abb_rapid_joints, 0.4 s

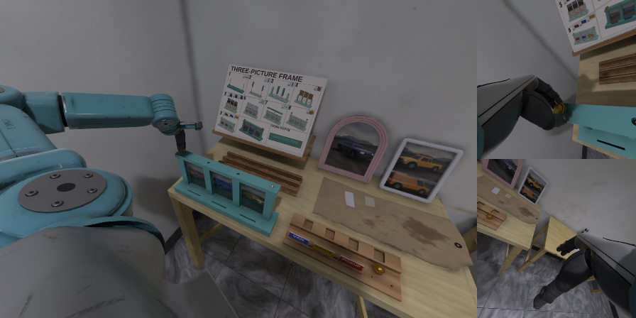R joints 66 90 -49 139 69 -73 53, 395 -334 282, 0 0 -100, 100 0 0, 96, tips 15 -12 123, 21 106 124, 4 106 125. L joints 79 110 -88 115 51 -66 83, 316 624 192, -1 0 -100, -44 -90 1, 21, tips 16 -29 124, 21 -65 125, 4 -65 125. Torso joints 316. Base. Head 51 39. Camera 119 66 604, 49 60 -63, 77 -64 0
T_ROB_R: MoveAbsJ [65.6,89.8,-48.5,139.2,69.1,-73.1,52.5], vmax, fine, tool0;
T_ROB_R: g_MoveTo 96.0;
T_ROB_R: Set_thumb [15.1,-12.0,123.1];
T_ROB_R: Set_index [21.2,105.6,124.2];
T_ROB_R: Set_middle [4.1,106.3,125.3];
T_ROB_L: MoveAbsJ [79.2,110.4,-87.6,115.4,51.5,-65.8,82.5], vmax, fine, tool0;
T_ROB_L: g_MoveTo 21.1;
T_ROB_L: Set_thumb [16.3,-28.8,124.0];
T_ROB_L: Set_index [21.2,-65.0,125.0];
T_ROB_L: Set_middle [4.3,-64.8,124.8];
Set_torso [316.3];
Set_base [0.0,0.0,0.0];
Set_head [50.6,39.4];

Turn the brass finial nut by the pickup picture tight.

T_ROB_R: MoveAbsJ [65.7,89.7,-48.5,139.3,69.1,-73.2,52.5], vmax, fine, tool0;
T_ROB_R: Set_thumb [15.0,-12.0,123.1];
T_ROB_R: Set_index [21.2,105.6,124.3];
T_ROB_R: Set_middle [4.0,106.3,125.3];
T_ROB_L: MoveAbsJ [73.7,117.1,-87.2,107.6,79.8,-35.2,24.2], vmax, fine, tool0;
T_ROB_L: g_MoveTo 6.1;
T_ROB_L: Set_thumb [14.4,-37.7,122.0];
T_ROB_L: Set_index [21.3,-59.2,123.9];
T_ROB_L: Set_middle [4.4,-62.2,123.7];
Set_base [-0.1,0.0,0.0];
